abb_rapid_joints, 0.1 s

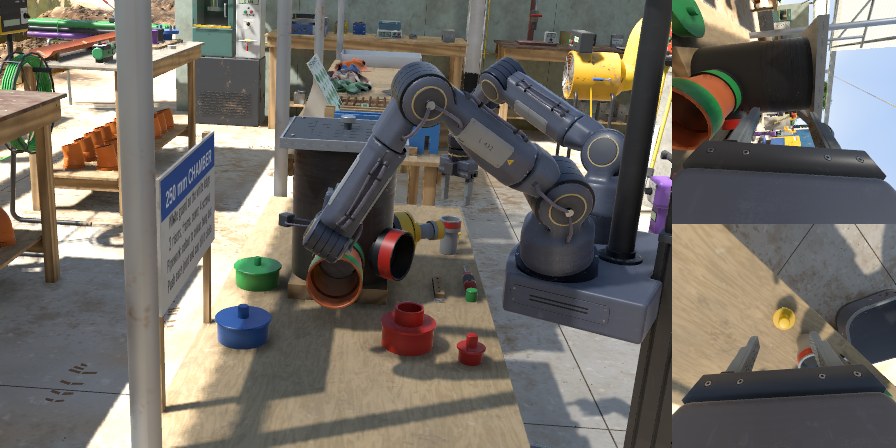R joints 6 63 -54 62 34 60 59, 542 -484 798, 0 0 -100, -96 29 0, 72. L joints 36 44 -7 96 72 88 -71, 495 273 955, 45 -89 0, -15 -8 99, 69. Torso joints 495. Base. Camera -325 1644 1420, 49 -82 -30, -85 -52 4
T_ROB_R: MoveAbsJ [5.8,63.1,-54.0,62.1,34.5,59.6,58.8], vmax, fine, tool0;
T_ROB_R: g_MoveTo 72.5;
T_ROB_L: MoveAbsJ [35.6,43.8,-7.1,95.6,72.4,87.8,-70.8], vmax, fine, tool0;
T_ROB_L: g_MoveTo 69.4;
Set_torso [495.3];
Set_base [0.0,0.0,0.0];

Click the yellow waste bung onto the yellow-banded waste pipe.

T_ROB_R: MoveAbsJ [5.8,63.0,-53.7,62.2,34.1,59.5,57.4], vmax, fine, tool0;
T_ROB_R: g_MoveTo 47.5;
Set_base [-0.1,-0.1,0.0];
